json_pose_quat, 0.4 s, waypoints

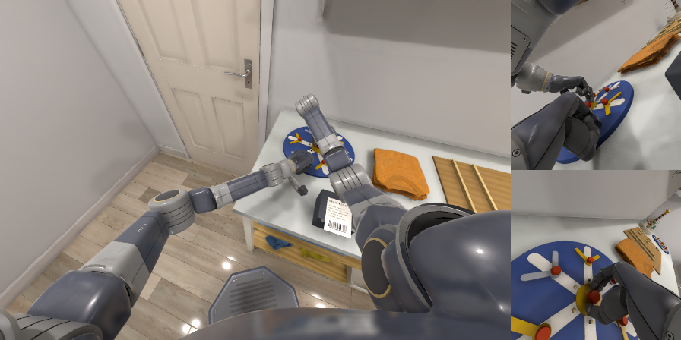R 590 -419 35, 0 0 -100, -15 -99 0, 28, tips 15 25 124, 24 68 126, 6 68 125, -9 39 63, -21 39 58. L 489 -323 19, 25 -48 -84, -39 74 -54, 0, tips 21 -44 80, 17 -51 125, 6 -43 74, -10 -40 66, -22 -38 60. Base. Head -12 53. Camera 105 -15 585, 59 -13 -80, -21 -98 0
{"right": {"position": [0.590, -0.419, 0.035], "rotation": [0.001, -0.997, 0.077, 0.000], "gripper": 0.028, "thumb": [0.015, 0.025, 0.124], "index": [0.024, 0.068, 0.126], "middle": [0.006, 0.068, 0.125], "ring": [-0.009, 0.039, 0.063], "little": [-0.021, 0.039, 0.058]}, "left": {"position": [0.489, -0.323, 0.019], "rotation": [0.066, -0.231, 0.931, -0.274], "gripper": 0.000, "thumb": [0.021, -0.044, 0.080], "index": [0.017, -0.051, 0.125], "middle": [0.006, -0.043, 0.074], "ring": [-0.010, -0.040, 0.066], "little": [-0.022, -0.038, 0.060]}, "base": [0.000, 0.000, 0.000], "head": [-0.210, 0.926]}

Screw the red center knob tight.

{"right": {"position": [0.590, -0.418, 0.034], "rotation": [0.002, -0.935, -0.355, 0.002], "thumb": [0.015, 0.026, 0.124], "ring": [-0.009, 0.040, 0.065], "little": [-0.021, 0.040, 0.058]}, "left": {"position": [0.490, -0.323, 0.009], "rotation": [0.069, -0.234, 0.933, -0.266], "index": [0.016, -0.054, 0.125], "ring": [-0.010, -0.041, 0.066]}}
